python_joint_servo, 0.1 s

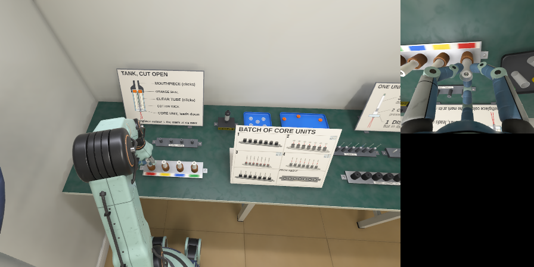R joints -15 18 115 -7 38 -35, 393 104 90, -1 -3 -100, 56 83 -3, 17, tips 0 -17 145, 12 7 145, -15 9 145. Torso joints 218. Base. Camera -31 -171 996, 54 4 -84, 4 -100 -2
arm.servo_j([-0.264, 0.315, 2.013, -0.123, 0.664, -0.619])
arm.gripper.move(0.017)
arm.move_thumb(0.000, -0.017, 0.145)
arm.move_index(0.012, 0.007, 0.145)
arm.move_middle(-0.015, 0.009, 0.145)
torso.move(0.218)
base.move(0.000, 0.000, 0.000)

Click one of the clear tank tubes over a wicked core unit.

arm.servo_j([-0.264, 0.323, 2.015, -0.124, 0.655, -0.618])
arm.gripper.move(0.014)
arm.move_thumb(0.000, 0.008, 0.130)
arm.move_index(-0.018, -0.010, 0.121)
arm.move_middle(0.016, -0.009, 0.122)
